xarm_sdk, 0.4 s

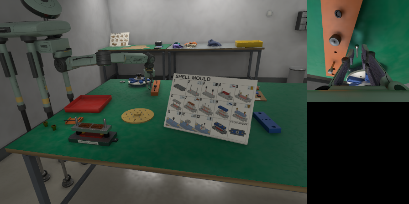R 785 261 39, -13 24 -96, -88 -47 0, 20. Base. Camera 1212 -1293 552, -23 90 -38, 97 23 -5
arm.set_servo_cartesian([785.2, 260.6, 39.4, 179.8, 15.8, -62.0])
arm.set_gripper_position(142)
base.move(0.0, 0.0, 0.0)

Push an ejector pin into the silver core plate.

arm.set_servo_cartesian([785.0, 260.8, 23.2, 179.9, 15.8, -62.0])
